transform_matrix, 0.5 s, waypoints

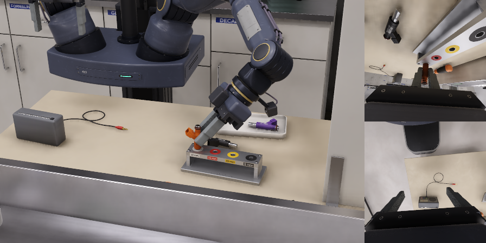R 446 5 228, 0 0 -100, 0 100 0, 110. L 630 414 73, 31 -62 -72, 89 46 0, 15. Camera 1684 695 689, -85 -26 -47, -28 96 -2
right matrix: -1.000 0.000 -0.002 0.446 0.000 1.000 -0.002 0.005 0.002 -0.002 -1.000 0.228; gripper: 0.110
left matrix: -0.330 0.890 0.315 0.630 0.642 0.456 -0.616 0.414 -0.692 -0.002 -0.722 0.073; gripper: 0.015

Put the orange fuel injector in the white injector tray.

right matrix: -1.000 0.000 -0.001 0.446 0.000 1.000 -0.001 0.005 0.001 -0.001 -1.000 0.228
left matrix: -0.341 0.905 0.256 0.618 0.697 0.425 -0.577 0.418 -0.631 -0.018 -0.775 0.107; gripper: 0.000
